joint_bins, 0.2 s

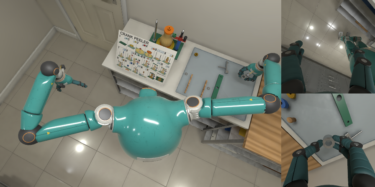R joints 77 123 -90 82 -64 77 122, 246 -696 147, 0 0 -100, 86 52 0, 22, tips 0 -20 145, 12 19 147, -12 18 146. L joints 105 127 -70 127 -60 104 -63, 232 430 277, 0 0 -100, 0 -100 0, 126, tips 0 75 145, 12 -74 147, -12 -74 147. Torso joints 475. Base. Camera -115 61 1131, 30 -3 -95, -10 -100 0

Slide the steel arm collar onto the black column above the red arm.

134 124 150 137 120 148 120 14 128 128 128 128 128 128 128 128 128 128 128 128 128 128 128 128 255 128 128 128 128 128 128 128 128 128 128 128 128 128
